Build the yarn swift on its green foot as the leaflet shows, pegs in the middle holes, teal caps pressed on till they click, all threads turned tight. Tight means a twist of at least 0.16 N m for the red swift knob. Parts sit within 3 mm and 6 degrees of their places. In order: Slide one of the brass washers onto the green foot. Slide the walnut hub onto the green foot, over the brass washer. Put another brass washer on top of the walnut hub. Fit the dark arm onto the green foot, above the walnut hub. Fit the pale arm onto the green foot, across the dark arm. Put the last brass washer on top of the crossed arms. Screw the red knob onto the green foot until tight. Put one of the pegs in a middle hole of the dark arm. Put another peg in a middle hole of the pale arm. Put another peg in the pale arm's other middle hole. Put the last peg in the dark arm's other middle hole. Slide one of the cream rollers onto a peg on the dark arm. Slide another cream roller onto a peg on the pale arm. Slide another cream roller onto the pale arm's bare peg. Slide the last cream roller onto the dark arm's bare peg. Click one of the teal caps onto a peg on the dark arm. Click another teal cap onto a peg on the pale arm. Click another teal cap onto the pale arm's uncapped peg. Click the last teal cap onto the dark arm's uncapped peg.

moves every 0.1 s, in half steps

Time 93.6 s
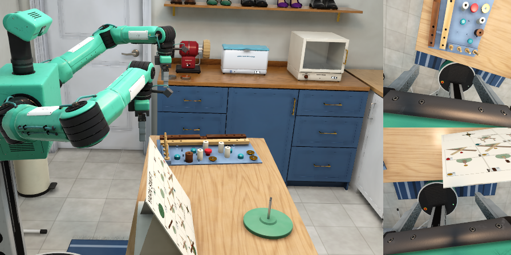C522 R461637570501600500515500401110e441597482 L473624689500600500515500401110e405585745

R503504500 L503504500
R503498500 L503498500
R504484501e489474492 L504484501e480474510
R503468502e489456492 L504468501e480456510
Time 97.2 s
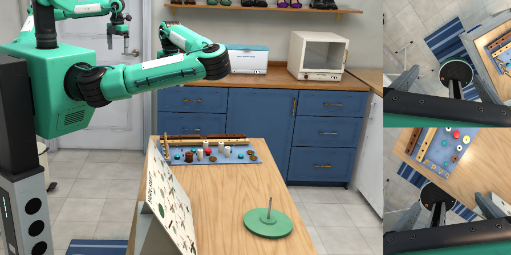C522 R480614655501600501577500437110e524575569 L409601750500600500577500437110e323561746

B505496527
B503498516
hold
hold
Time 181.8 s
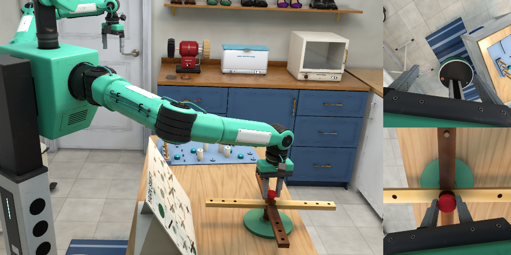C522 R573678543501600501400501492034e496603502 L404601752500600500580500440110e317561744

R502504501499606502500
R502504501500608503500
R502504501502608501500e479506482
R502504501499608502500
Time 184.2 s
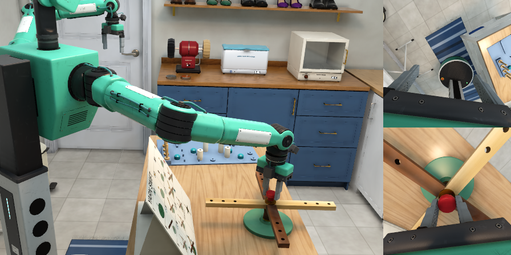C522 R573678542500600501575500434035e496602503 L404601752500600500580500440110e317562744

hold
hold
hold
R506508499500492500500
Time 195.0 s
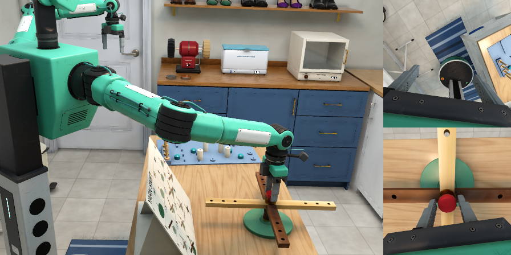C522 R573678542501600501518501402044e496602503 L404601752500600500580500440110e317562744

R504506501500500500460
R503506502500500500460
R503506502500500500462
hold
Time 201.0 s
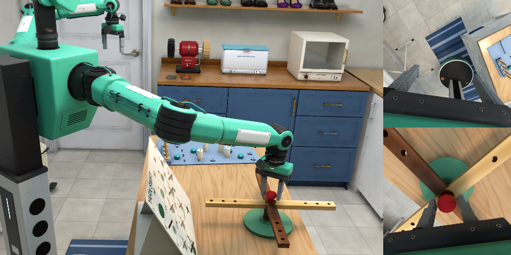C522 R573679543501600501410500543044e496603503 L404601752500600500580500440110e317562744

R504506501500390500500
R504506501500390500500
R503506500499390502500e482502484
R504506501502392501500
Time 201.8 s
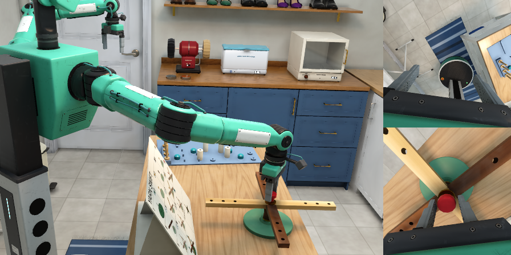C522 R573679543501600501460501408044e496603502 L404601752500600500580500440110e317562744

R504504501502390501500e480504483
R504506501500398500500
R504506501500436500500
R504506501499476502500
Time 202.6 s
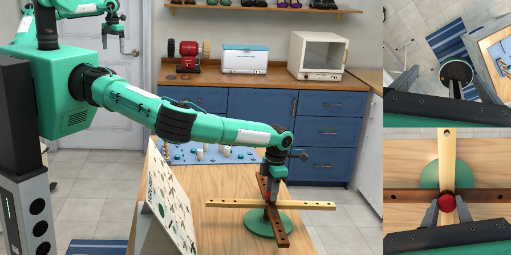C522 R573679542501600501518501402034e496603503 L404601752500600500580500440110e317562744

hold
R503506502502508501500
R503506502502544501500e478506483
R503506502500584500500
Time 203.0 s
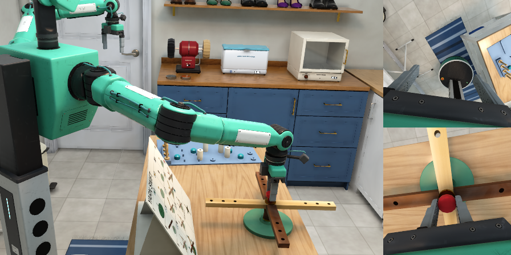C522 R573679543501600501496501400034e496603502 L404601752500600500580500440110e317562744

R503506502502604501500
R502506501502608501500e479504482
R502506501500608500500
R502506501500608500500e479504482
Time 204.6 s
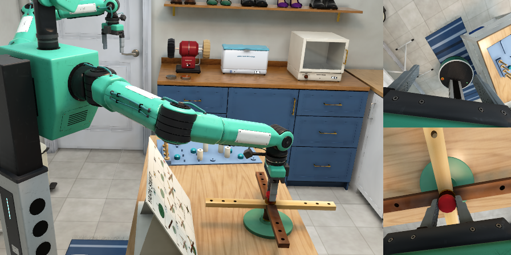C522 R573679542501600501510499600034e496603502 L404601752500600500580500440110e317562744

R502506501499606502500
R502506501499608502500e478504483
R502506501499608502500
R502506501499610502500
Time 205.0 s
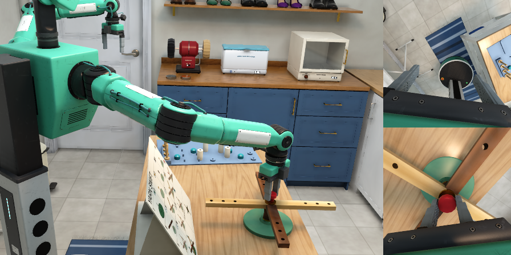C522 R573679542501600501578499563034e496603503 L404601752500600500580500440110e317561744

R502506501500608500500e480504483
R502506501500608500500
R502506501502608501500
R502506501502608501500e482500484
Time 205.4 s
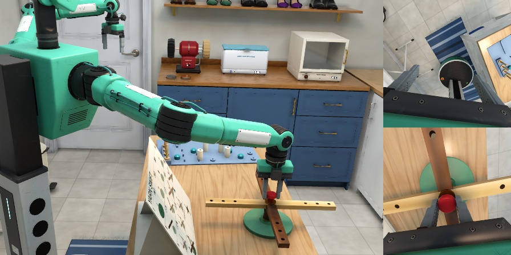C522 R573679542501600501599499488034e496602503 L404601752500600500580500440110e317562744

R502506501500608500500
R502506501500600500500e480504483
R503506502502566501500
hold
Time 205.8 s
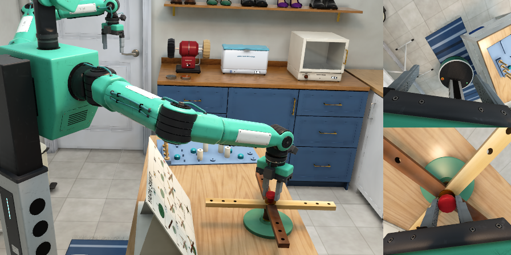C522 R573679542500600501576500435034e496603503 L404601752500600500580500440110e317562744

R502506501500504500500
hold
hold
R504504501500500500500
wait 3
R504504501500500500510
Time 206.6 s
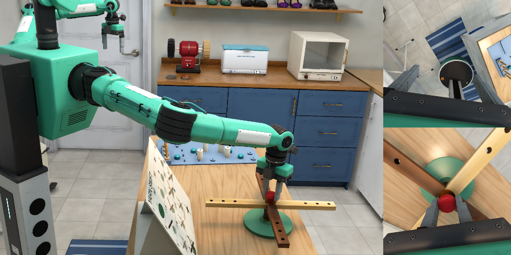C522 R573679542501600501576500435033e496603503 L404601752500600500580500440110e317562744

hold
hold
R503506500
R503506500500496500500
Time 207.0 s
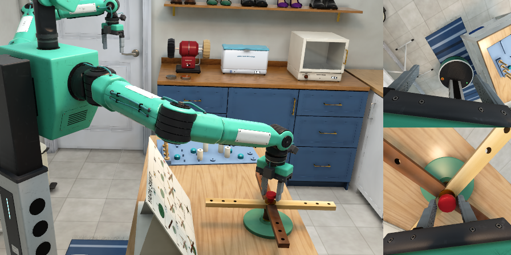C522 R573679542501600501576500435043e496603503 L404601752500600500580500440110e317562744

R503506500502462501500
R503506502500422503500
R503508502499398502500e484500485
R504508501500392500500e480504483
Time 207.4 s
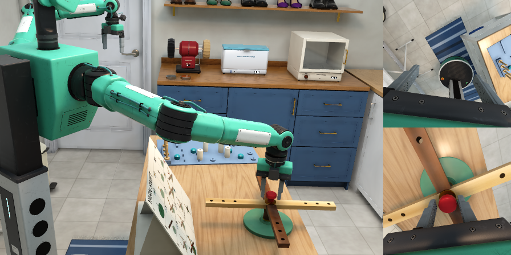C522 R573679543500600501599500487043e496602503 L404601752500600500580500440110e317562744

R504506501500392500500e479504482
R504504501500394500500
R503506500500392500500e480500483
R503506500499390502500
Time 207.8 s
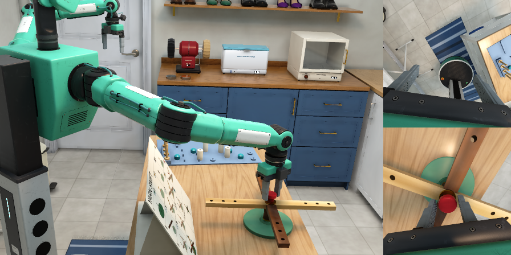C522 R573679542501600501579499561043e496603503 L404601752500600500580500440110e317562744

R504506501499392502500e478504483
R503506502502392501500
R504506501502392501500
R503506500499392502500e482500484
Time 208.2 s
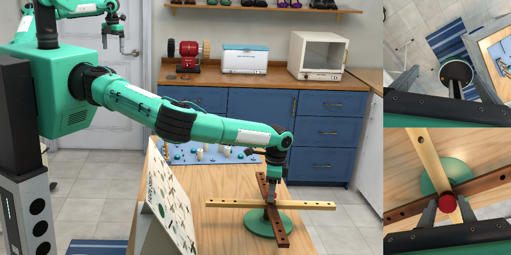C522 R573679542501600501510499599043e496602503 L404601752500600500580500440110e317562744

R503504502500392500500
R504506501502392501500e480502483
R504506501502392501500
R504506501500392500500e479504482
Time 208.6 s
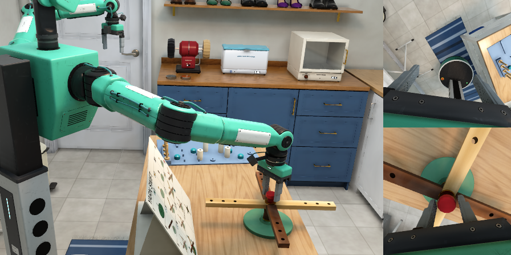C522 R573679543501600501436500577043e496602503 L404601752500600500580500440110e317562744

R503506500500394500500
R504506501500392500500
R504504501499390502500e481500486
R504506501499390502500
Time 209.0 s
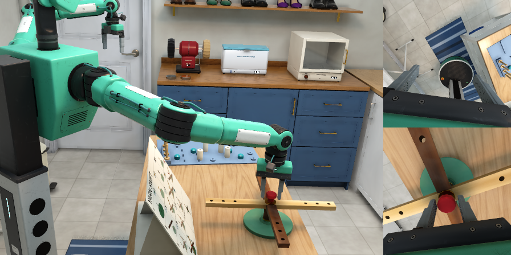C522 R573679543501600501400501508043e496603502 L404601752500600500580500440110e317562744

R504506501502392501500e482502484
R503508500502392501500
R504506501500390500500e480502483
R503504502499392502500
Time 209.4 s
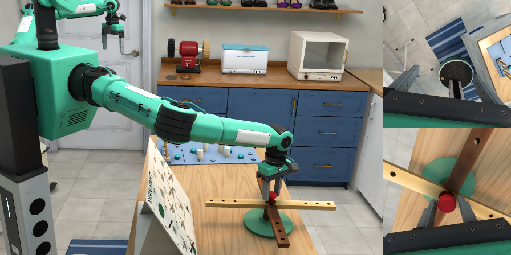C522 R573679543501600501425502434043e496603502 L404601752500600500580500440110e317562744

R502504501499392502500e482502484
R503506500500392500500
R504506501502392501500e478506483
R504506501500394503500
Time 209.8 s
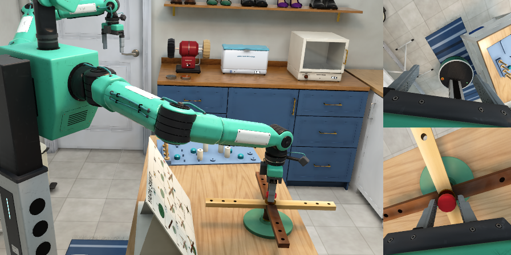C522 R573679543501600502495502400043e496603502 L404601752500600500580500440110e317562744

R504506501499428502500
R503508500500470500500
hold
R504506501500500500460
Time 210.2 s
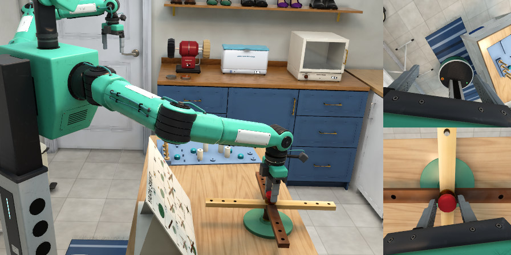C522 R573679543501600501518501402043e496603502 L404601752500600500580500440110e317562744

R504506501499500502460
R504506501499500502460
R503506502500500500490
R503506502500504500490
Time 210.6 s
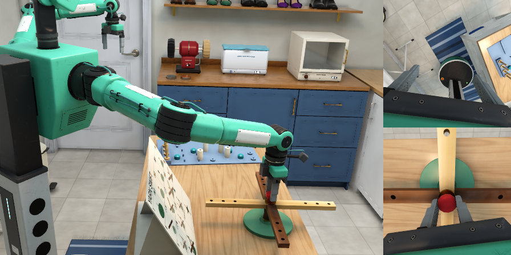C522 R573679542501600501518501402034e496603503 L404601752500600500580500440110e317562744

R504506501502530501490
R504506501502564501500e480504483
R504506501500586500500
R504506501500592500500
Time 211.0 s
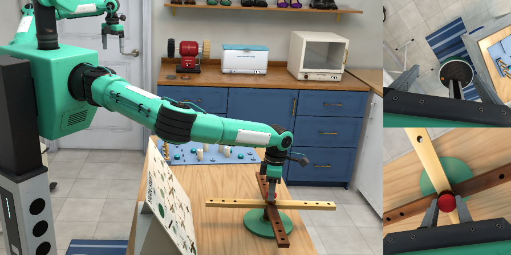C522 R573679543501600501470501404034e496603503 L404601752500600500580500440110e317562744

R504506501500590500500e480500483
R504506501500590500500
R504506501500590500500e476506482
R504506501500590500500
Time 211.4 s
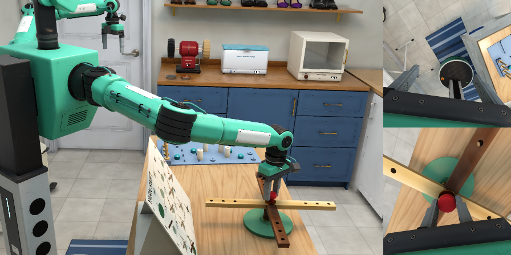C522 R573679543501600501418501443034e496603503 L404601752500600500580500440110e317562744

R504506501500590500500
R503506500500588500500
R503506500500560500500
R503506500500526500500
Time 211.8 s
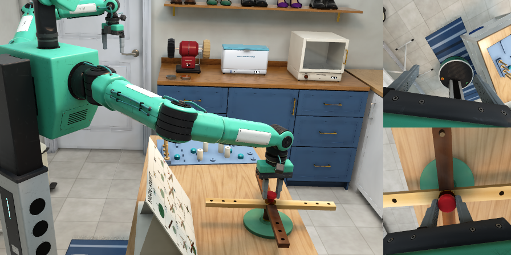C522 R573679543501600501400501491034e496602503 L404601752500600500580500440110e317561744

hold
hold
R503506500500518500500e477508480
R503506500500536500500
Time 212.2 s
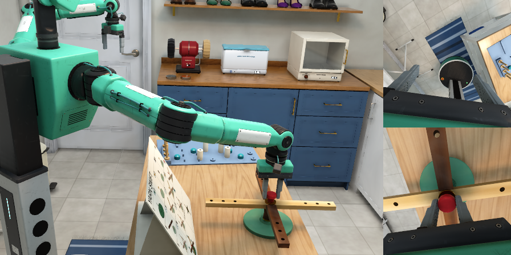C522 R573679543501600501400501501034e496602503 L404601752500600500580500440110e317562744

R503506500500544500500
R503506500500546500500
R503506500500546500500
R503506500500544500500
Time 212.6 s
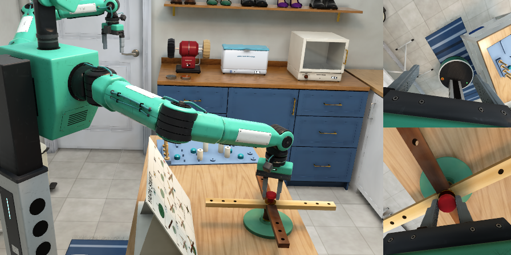C522 R573679543500600501406500534034e496602503 L404601752500600500580500440110e317562744

R503506500500544500500e479504482
R503506500500544500500
R503506500500546500500
R503506500500546500500
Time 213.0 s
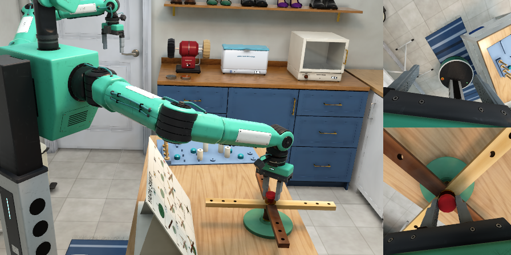C522 R573679543501600501422500562034e496603503 L404601752500600500580500440110e317562744

R503506500500546500500
R502506501500544500500e474506481
R502506501500534500500
R503504500500500500500
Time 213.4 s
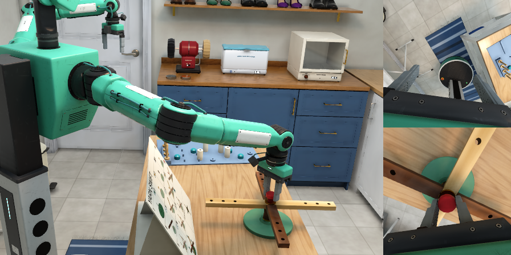C522 R573679543501600501440499580034e496603503 L404601752500600500580500440110e317561744

hold
hold
hold
hold
R503504500500498500500
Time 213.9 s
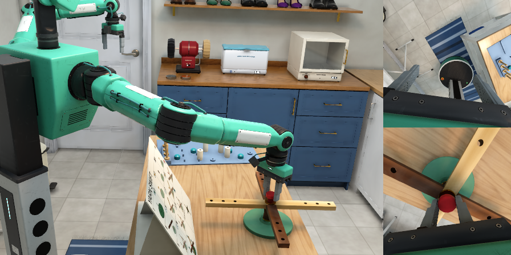C522 R573679543501600501437499577034e496603503 L404601752500600500580500440110e317562744

R503504500500508500500
R503504500500516500500
hold
R503504500499506502500
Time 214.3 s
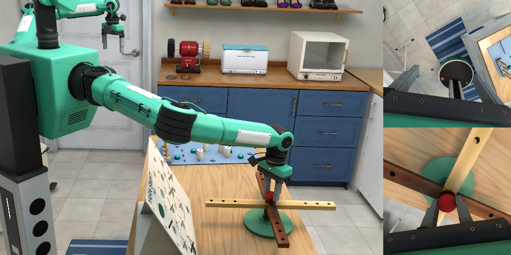C522 R573679543501600502442499581034e496603502 L404601752500600500580500440110e317562744

hold
hold
R503504500500502500516
hold
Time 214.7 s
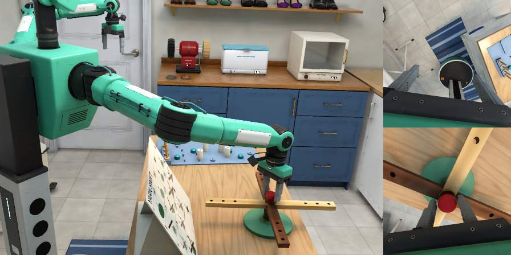C522 R573679542501600501443499582050e496603502 L404601752500600500580500440110e317562744

hold
hold
hold
hold
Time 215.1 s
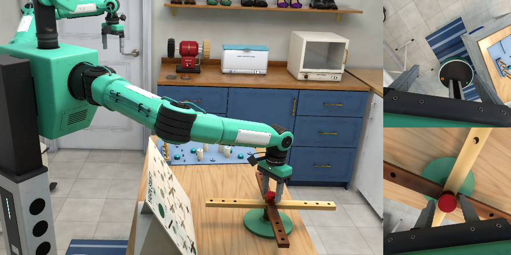C522 R573679542501600501443500582050e496603502 L404601752500600500580500440110e317562744

R504506501
hold
hold
L504502501
hold
R506508499
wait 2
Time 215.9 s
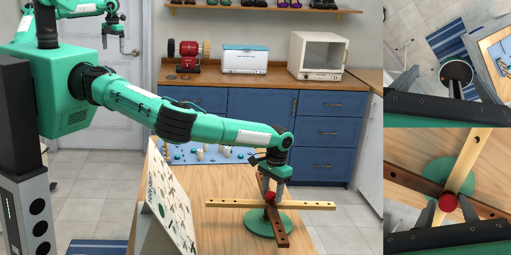C522 R574679542501600501443500582050e496603503 L404601752500600500580500440110e317562744

hold
R498478506500496500500
R492454514500492500474
R472460537499480502500
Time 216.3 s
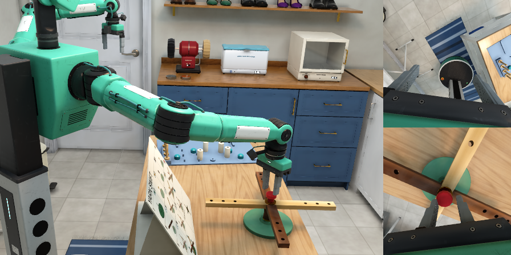C522 R572672544501600501439500580026e495602501 L404601752500600500580500440110e317562744

R454482558499468502500e473502477
R444498571500462500500e473504477
R443506572502460501500e478506483
R442508569500462503500e484504488
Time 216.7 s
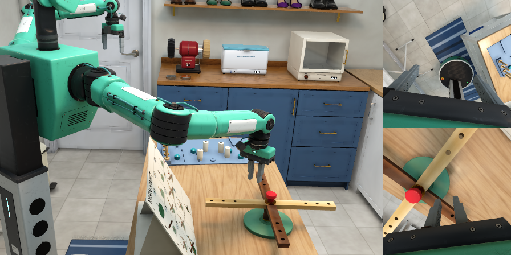C522 R559671559501600501420500560024e493603500 L404601752500600500580500440110e317562744

R441508571500462503500
R441508571500460500500
R441508571500460500500
R441508571502460501500
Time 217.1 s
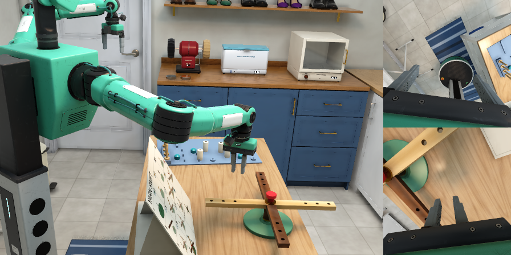C522 R546672574502600500406501534024e494602501 L404601752500600500580500440110e317562744

R441508571500462503500e505502504
R444506571500462503500e512506511
R443506572502462501500
R441506571502460501500
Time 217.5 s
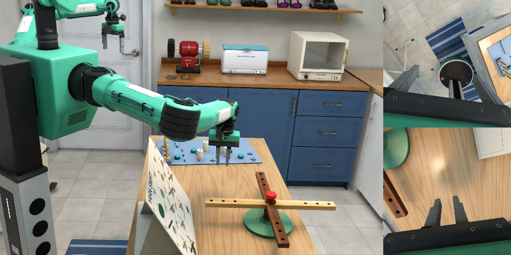C522 R533672589501600501400501506024e499602505 L404601752500600500580500440110e317562744

R441508571500460500500
R443508572500460500500
R441508571500462503500
R442506569500462503500
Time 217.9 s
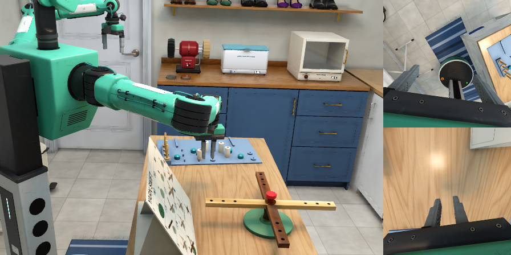C522 R520673604501600501403501477024e507601514 L404601752500600500580500440110e317562744

R442506569500462500500
R442506569500462500500
R441506571502460501500
R443508572502460501500e545498577
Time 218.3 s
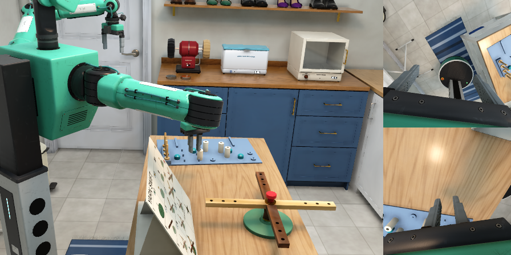C522 R507673619501600501414502450024e516602527 L404601752500600500580500440110e317562744

R441508571500462500500e545496587
R441506571499462502500e543494595
R441506571500462503500
R441504571502460501500
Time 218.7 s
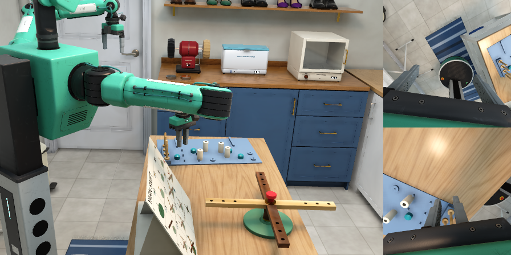C522 R494674635501600501431501428024e525602546 L404601752500600500580500440110e317562744

R441506571500460500500
R444508568500462500500
R447512563502466501500e514494611
R460518550502474501500e507494593
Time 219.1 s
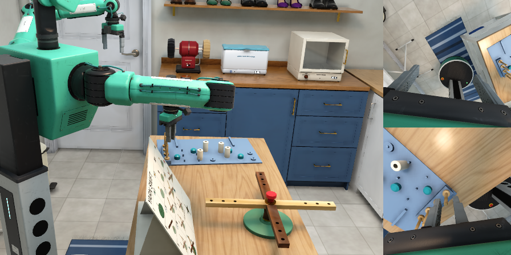C522 R482675648501600501453502412024e529603567 L404601752500600500580500440110e317562744

R475522533500482500500e505504566
R491518516499490502500e501504541
hold
R503504502502500501500
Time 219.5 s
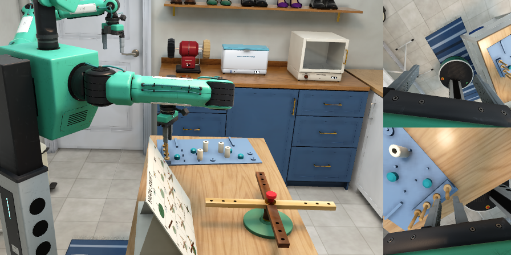C522 R480678651501600501459501409024e530604574 L404601752500600500580500440110e317562744

R502504501
hold
hold
hold
R504502501
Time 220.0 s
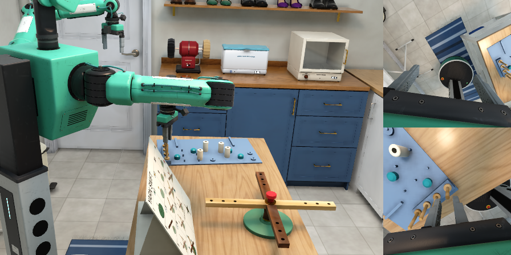C522 R479678652501600501458501409024e530604574 L404601752500600500580500440110e317562744

hold
R502502501
R502502501
hold
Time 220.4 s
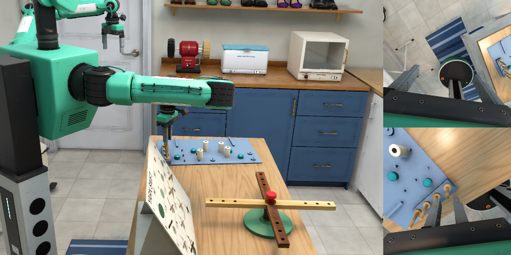C522 R479677652501600501458501409024e530604574 L404601752500600500580500440110e317562744

hold
R503534500
R503562500
R500570500
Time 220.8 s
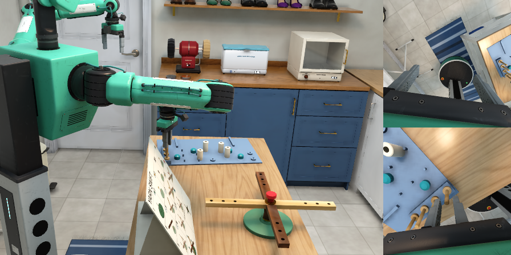C522 R479685651501600501458501409024e530607575 L404601752500600500580500440110e317562744

R502556501
R503536500
hold
hold
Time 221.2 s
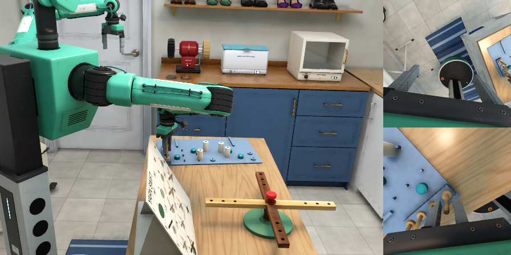C522 R479691651501600501458501409024e529610576 L404601752500600500580500440110e317562744

R503504502500500500476
R503504502
hold
hold
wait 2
